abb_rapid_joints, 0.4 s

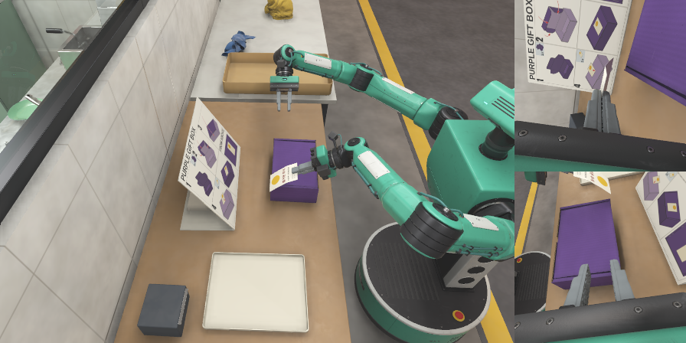R joints 95 45 -69 62 -49 93 -63, 700 -283 989, -2 78 -62, 100 1 -1, 27. L joints 125 21 -112 111 -127 72 11, 660 26 963, 88 -1 -47, -47 0 -88, 0. Torso joints 391. Base. Camera 737 811 1801, 4 -68 -73, -100 -5 -1
T_ROB_R: MoveAbsJ [94.5,45.2,-69.1,62.3,-49.4,93.1,-62.9], vmax, fine, tool0;
T_ROB_R: g_MoveTo 27.2;
T_ROB_L: MoveAbsJ [125.2,20.8,-112.0,110.7,-127.0,71.7,11.0], vmax, fine, tool0;
T_ROB_L: g_MoveTo 0.0;
Set_torso [390.6];
Set_base [0.0,0.0,0.0];

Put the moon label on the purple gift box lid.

T_ROB_L: MoveAbsJ [123.9,7.1,-108.1,103.9,-123.7,77.3,15.2], vmax, fine, tool0;
Set_base [0.1,0.0,0.0];
